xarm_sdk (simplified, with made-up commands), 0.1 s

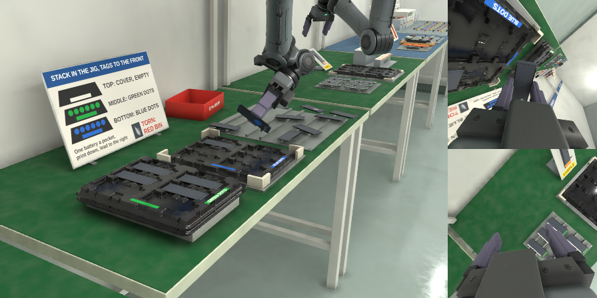R 427 -459 227, 41 -23 -88, -46 -89 2, 94. L 33 498 133, 5 84 -54, -59 47 66, 37. Base. Camera -656 1433 481, 61 -71 -36, -76 -65 1
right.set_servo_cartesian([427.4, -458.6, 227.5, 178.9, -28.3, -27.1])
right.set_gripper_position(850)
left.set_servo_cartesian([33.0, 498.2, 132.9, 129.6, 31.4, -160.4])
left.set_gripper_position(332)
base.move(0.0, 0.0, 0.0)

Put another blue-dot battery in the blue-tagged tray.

right.set_servo_cartesian([427.5, -458.7, 227.8, 178.9, -28.3, -27.1])
left.set_servo_cartesian([37.3, 499.4, 130.1, 130.7, 30.2, -160.3])
left.set_gripper_position(11)
base.move(-0.1, 0.0, 0.0)
